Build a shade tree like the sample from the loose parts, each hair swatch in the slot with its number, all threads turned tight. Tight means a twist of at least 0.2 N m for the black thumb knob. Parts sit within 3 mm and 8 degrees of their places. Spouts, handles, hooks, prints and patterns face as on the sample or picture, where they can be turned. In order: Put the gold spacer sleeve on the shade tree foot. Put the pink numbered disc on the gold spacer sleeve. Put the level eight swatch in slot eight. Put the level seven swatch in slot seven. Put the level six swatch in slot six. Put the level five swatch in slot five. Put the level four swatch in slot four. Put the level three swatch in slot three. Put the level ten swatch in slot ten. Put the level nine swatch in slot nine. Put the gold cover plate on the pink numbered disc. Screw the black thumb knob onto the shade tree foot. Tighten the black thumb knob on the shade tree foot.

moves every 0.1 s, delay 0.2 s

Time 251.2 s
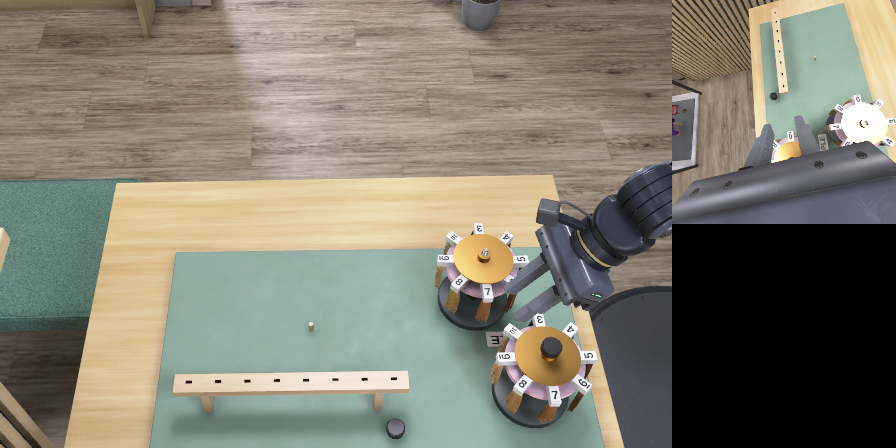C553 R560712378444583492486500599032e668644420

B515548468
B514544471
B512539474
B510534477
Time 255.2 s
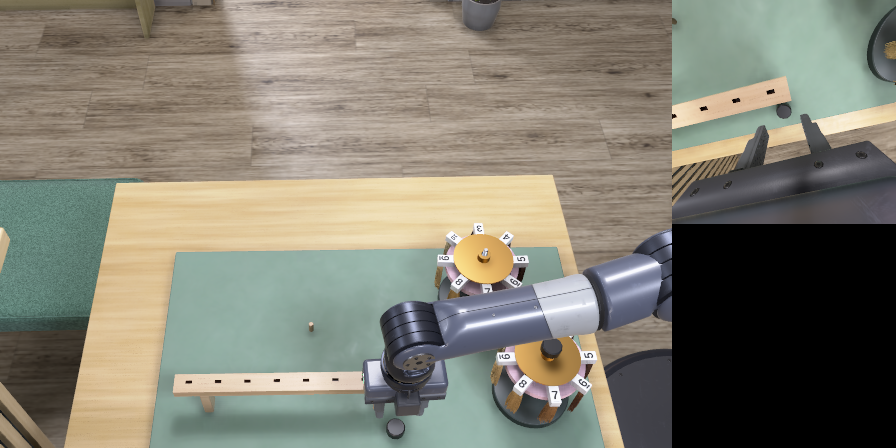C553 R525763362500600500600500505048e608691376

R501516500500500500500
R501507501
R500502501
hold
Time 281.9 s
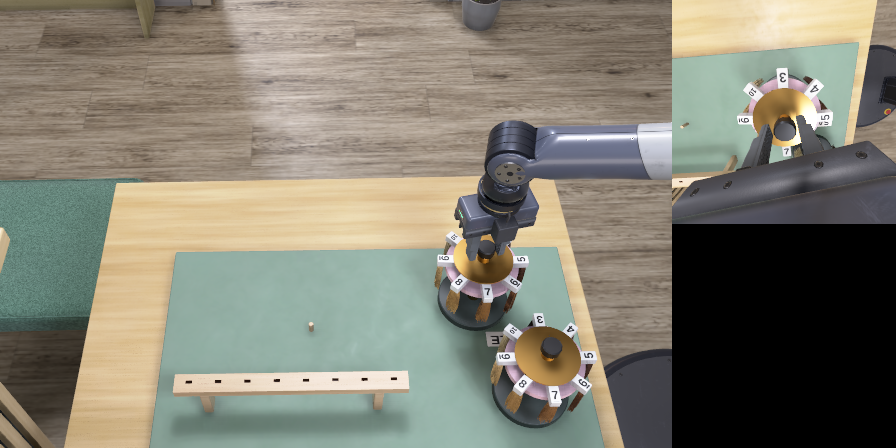C553 R562742421499600500591501542037e639654403

R501499500500450500488
hold
R501499500500500500500
R500500500500526501500
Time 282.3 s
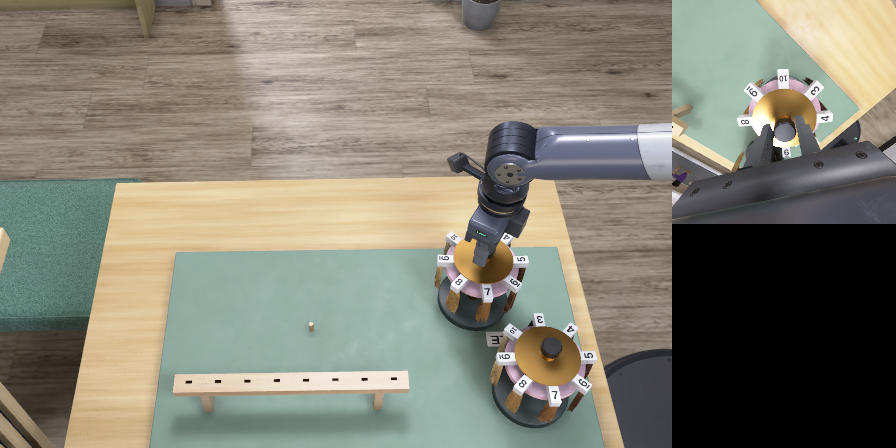C553 R562742421500600500547500588029e639655403

R500500500500546501500
R500501500499554500494
R500502499499554500500
R500502499500554500500
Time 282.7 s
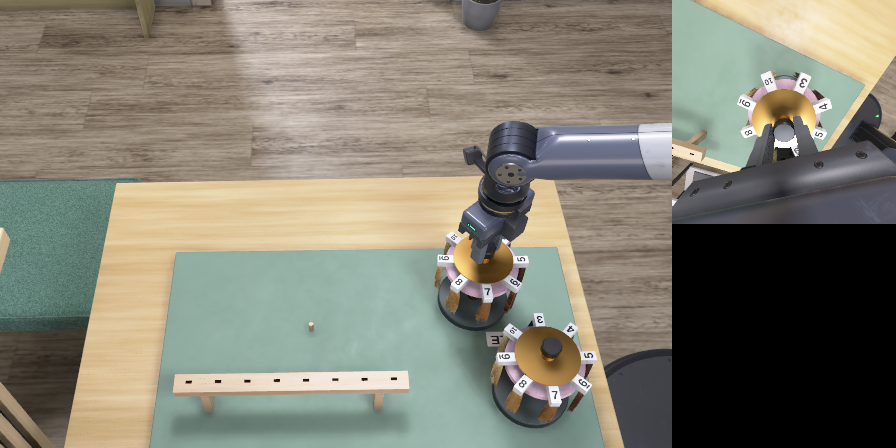C553 R562742422500600500588500548029e639654403

R500503499499554500500
R500503499499554501500
R500503499500555500500
R500503499499555500500
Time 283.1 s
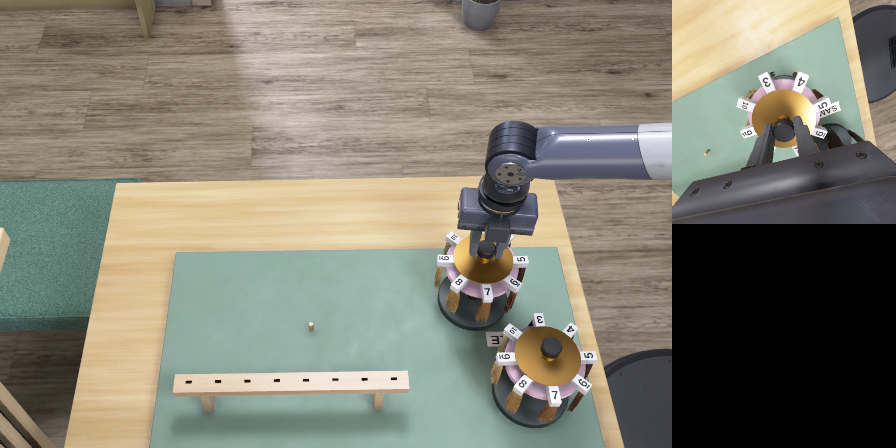C553 R562742422500600500595500469029e639654403

R499503499499552501500
R499503499500538501500
R499503500500526500500
R499503500500520500500
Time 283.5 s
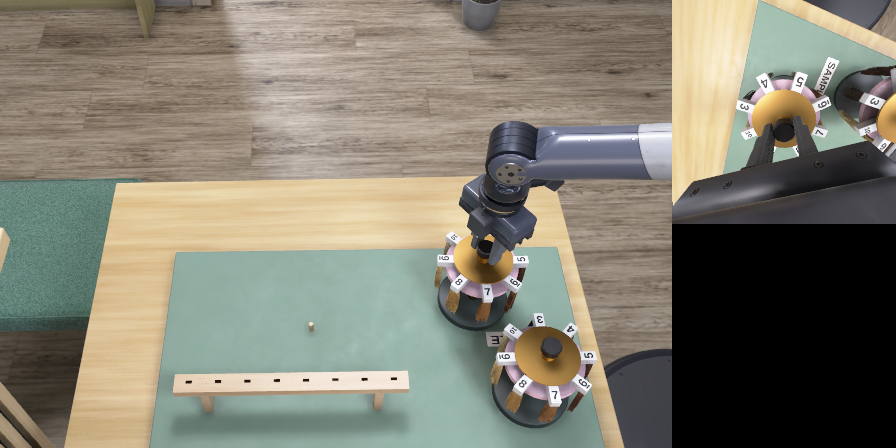C553 R562742421500600500550501413029e639654403

R499503500500518501500
R499503500500518501500
R499503500500518500500
R499503500500518500500
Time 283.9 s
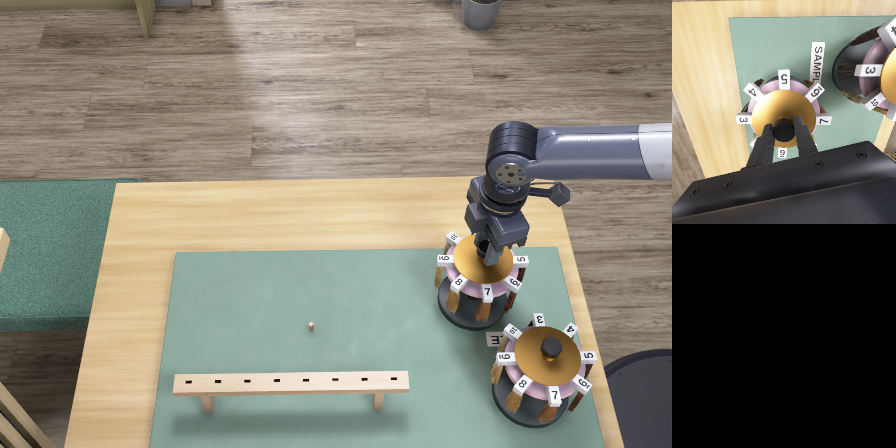C553 R562742421500600500523500403029e639654403

R499503500500518500500
R499503500500518500500
R499503500500518500500
R499503500500518501500
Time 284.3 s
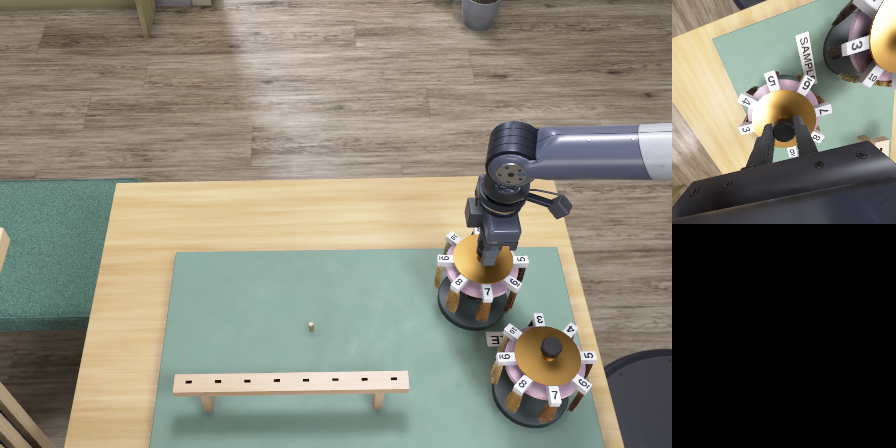C553 R562742421500600500499500400029e639654403

R499503500500520501500
R499503500499532500500
R499503500499544500500
R499503500499538500500
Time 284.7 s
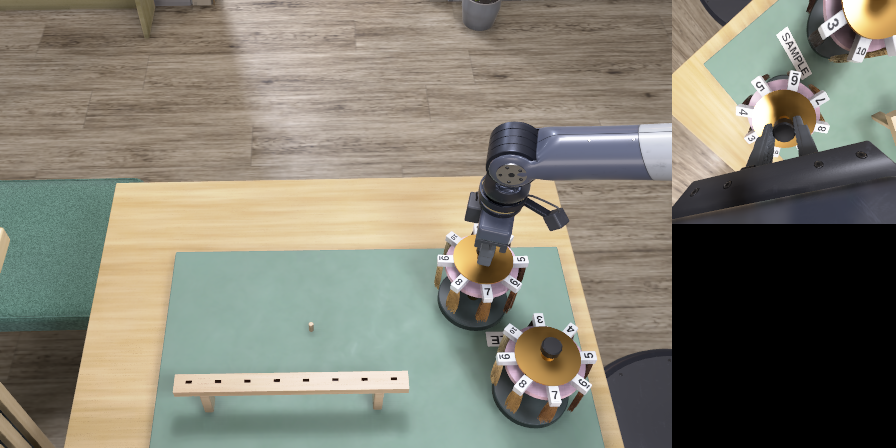C553 R562742421500600500467500405029e639654403

R499503500499525500500
R499503500500519501500
R499503500500518501500
R499503500499518500500
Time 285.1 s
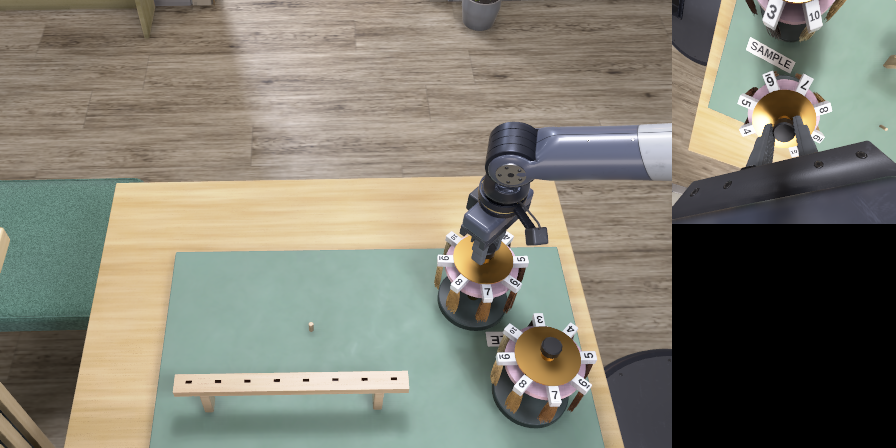C553 R562742421500600501424500435029e639654403

R499503500499520500500
R499503500500533501500
R499503500500547501500
R500503500499553501500
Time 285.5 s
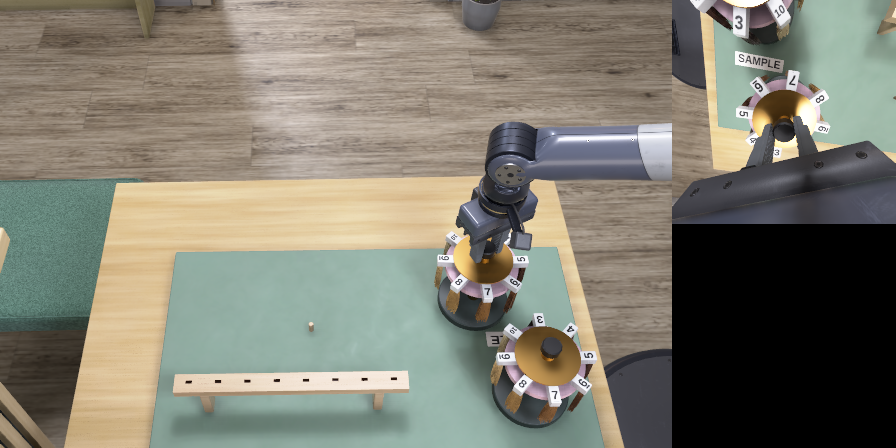C553 R562742421500600500405500468029e639655403

R500503500499555501500
R500503500500555501500
R500503500500554501500
R500503500500554501500
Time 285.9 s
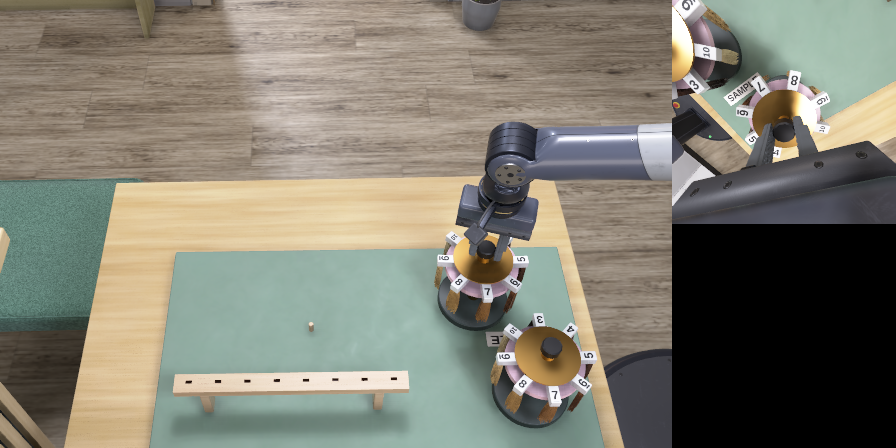C553 R562743421500600500407500538029e639655403

R500503500500555500500
R500503500500555501500
R500503500500551501500
R500503500500532500500
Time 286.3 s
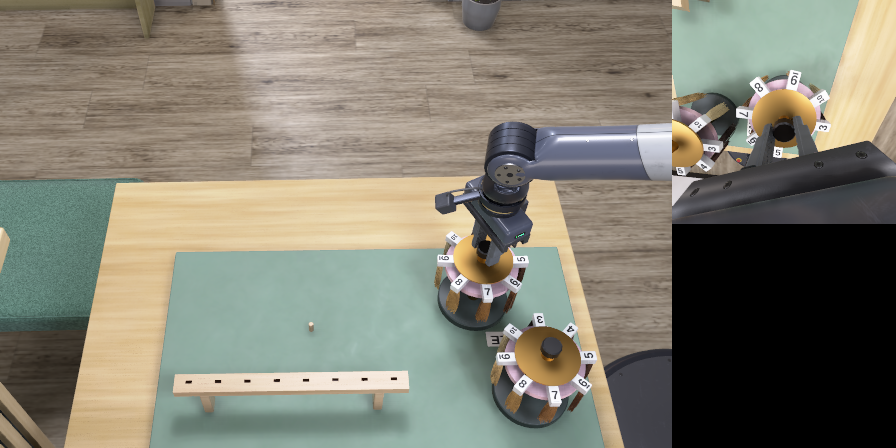C553 R562743421500600500474500597029e639655403

hold
hold
hold
R500501500500495500510
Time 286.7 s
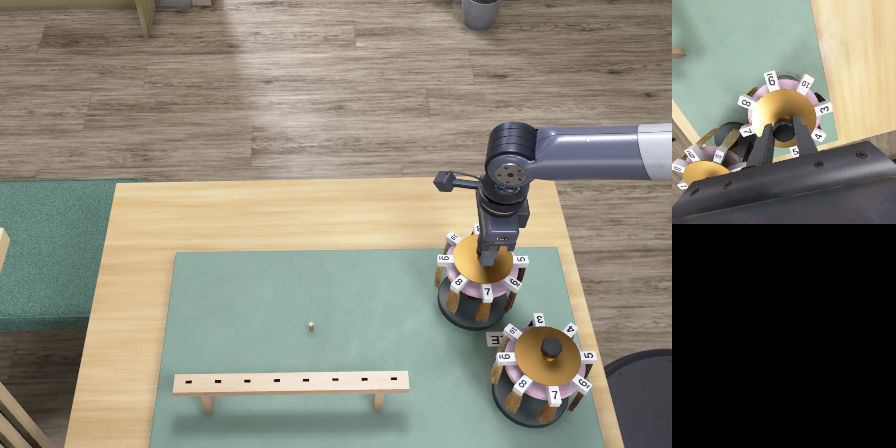C553 R562743421499600500502500600029e639655403

R500500500500488500508
R501500500500471500500
R501499500500454500500
R501499500500447500500
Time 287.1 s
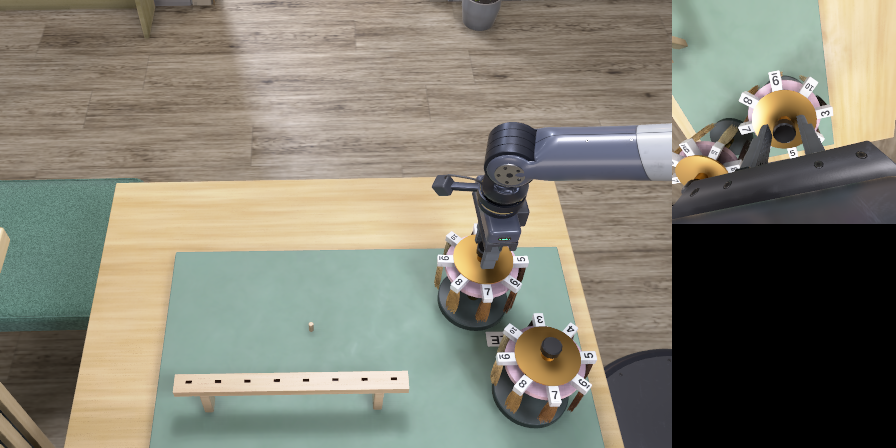C553 R562743421500600500480500598037e639655403

R501499500500446500500
R501499500500446501500
R501499500500446501500
R501500501500446500500
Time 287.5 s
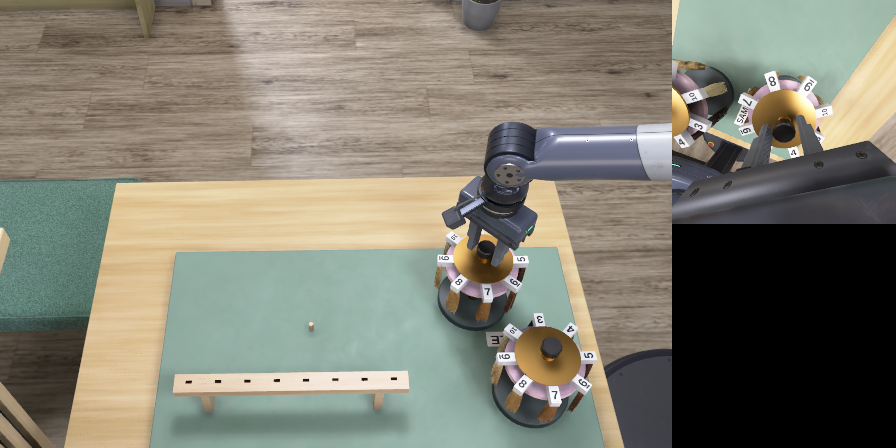C553 R562743421499600500415499553037e639654403

R501500500501445500500
R501500500501446500500
R501499500500446500500
R500500500500446500500
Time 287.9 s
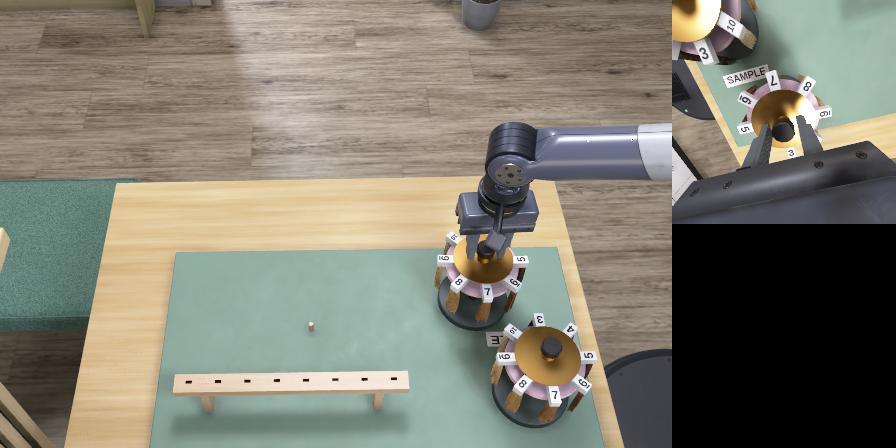C553 R562743421499600501404499473037e639654403

R500500500500448500500
R501499500500460500500
R501499501500475500500
R501499500500481500500
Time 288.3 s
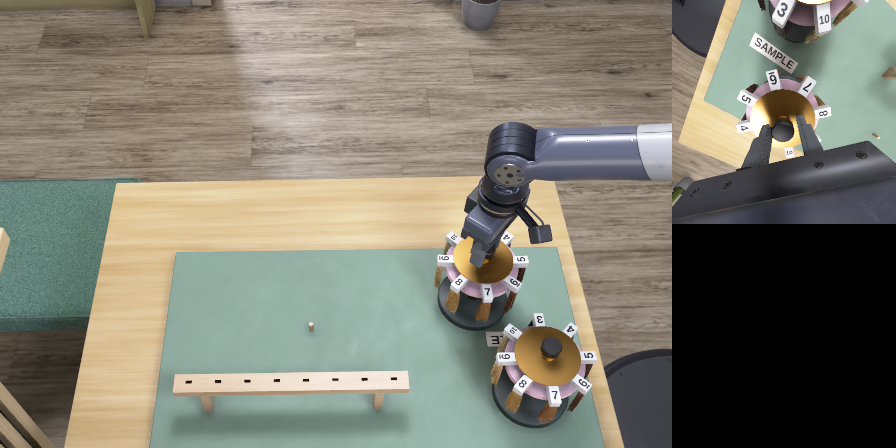C553 R562743421499600500446500416037e639655403

R501500500500482500500
R501499500500482500500
R501499500500480500500
R501499500501467501500
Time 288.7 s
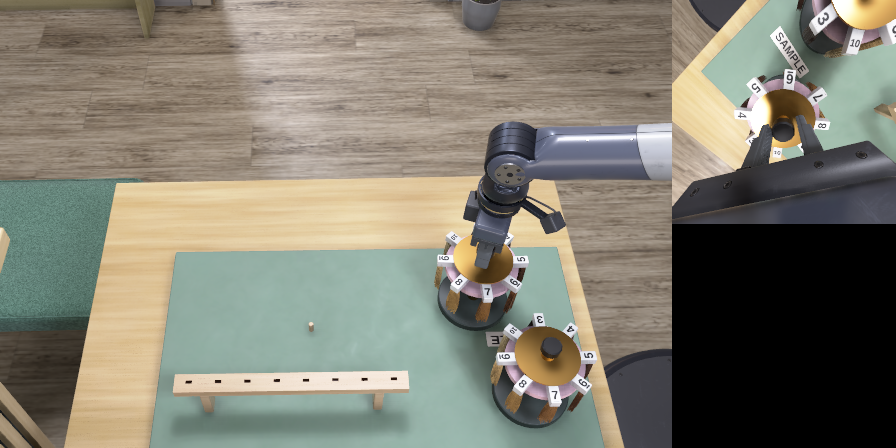C553 R562743421500600500472500404037e639655403

R501500500501456501500
R501500500500463500500
R500500500500475499500
R500499501500481500500
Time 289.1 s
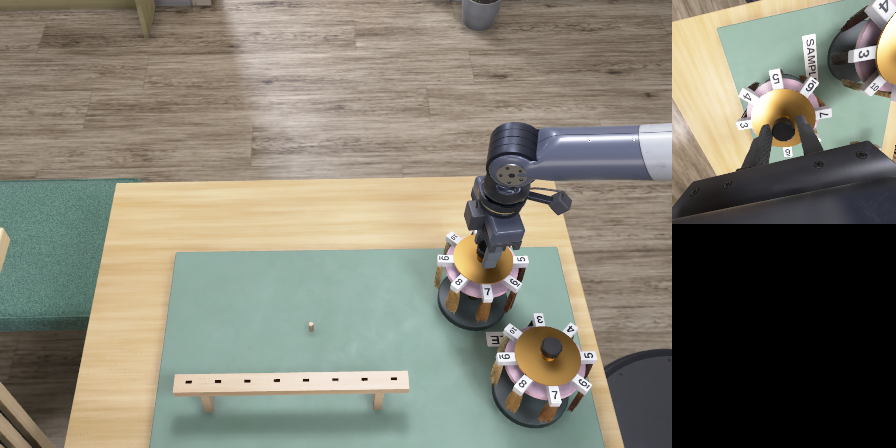C553 R562743421499600500520501402037e639654403

R501499500500482500500
R501499500500482500500
R501500500500480500500
R501500500500468501500
